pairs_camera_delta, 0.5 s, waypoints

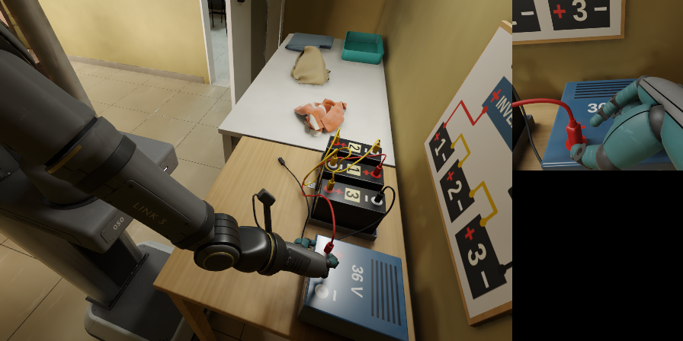R 122 151 457, 48 8 87, 77 44 -46, 16, tips 15 20 104, 13 59 105, 5 37 54. Base. Camera 545, 2 -71 -71

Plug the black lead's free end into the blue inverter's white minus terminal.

position x=-91 y=-75 z=+36 rotation rx=-1.4 ry=-12.1 rz=-11.3 grip=+4 thumb thumb_x=-2 thumb_y=-3 thumb_z=+0 index index_x=+0 index_y=+2 index_z=+0 middle middle_x=+0 middle_y=+0 middle_z=+6 | base forward=+0 left=+0 turn_left=+0.0
